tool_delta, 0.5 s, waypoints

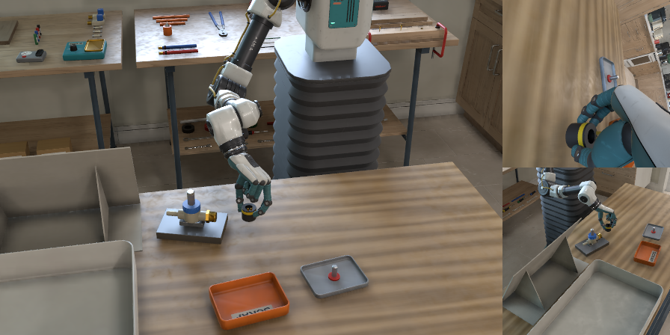R -7 890 1197, -18 90 -39, 91 1 -41, 27, tips 15 25 124, 24 67 125, 5 68 124, -10 43 56, -22 42 51. Base. Camera 945, 0 54 84, 100 0 0

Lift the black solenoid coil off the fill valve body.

R515500530500500500485t504538483i497481493m501481492r500500500l500500500 B500500500
